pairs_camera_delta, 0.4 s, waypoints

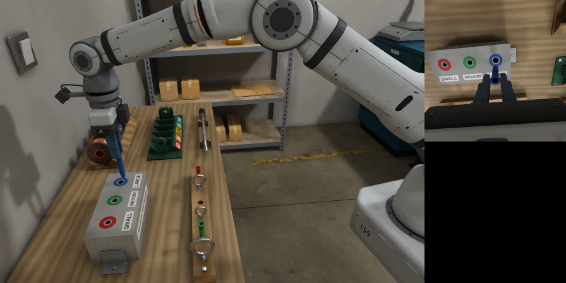R -230 22 694, 4 87 50, -7 -50 87, 18. Base. Camera 535, -4 -86 -50

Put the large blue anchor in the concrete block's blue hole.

position x=-9 y=+4 z=+4 rotation rx=+0.0 ry=-0.7 rz=+0.1 grip=-18 | base forward=+0 left=+0 turn_left=+0.0
